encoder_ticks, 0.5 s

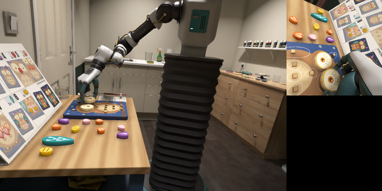R joints -21 50 109 20 -53 45, 373 -458 50, 0 0 -100, 94 -35 0, 34, tips 15 13 124, 15 79 125, 6 45 63, -10 42 56, -22 42 51. Torso joints 454. Base. Camera 1057 -88 305, -95 -16 -28, -20 98 9
1806,2612,3290,2277,1447,2563,34,15,13,124,15,79,125,6,45,63,-10,42,56,-22,42,51,454,0,0,2048

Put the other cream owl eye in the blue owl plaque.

1820,2578,3266,2267,1454,2532,19,15,22,123,16,71,125,6,45,63,-10,42,57,-21,41,52,454,0,0,2048
